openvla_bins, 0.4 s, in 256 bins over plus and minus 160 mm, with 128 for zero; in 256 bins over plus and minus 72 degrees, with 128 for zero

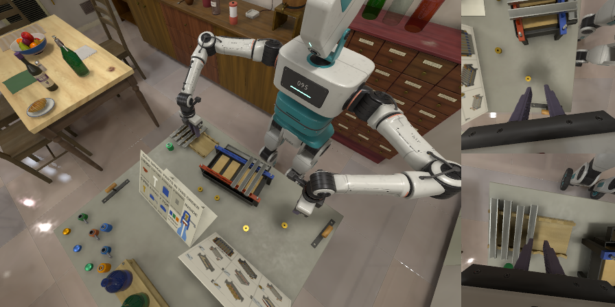R -203 -118 1125, 5 51 86, 75 54 -37, 27. L 275 217 779, 4 50 86, 55 -73 40, 33. Base. Camera 986, -5 -51 -86

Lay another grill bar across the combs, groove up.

116 128 155 129 128 129 54 128 128 128 128 128 128 66 128 128 128
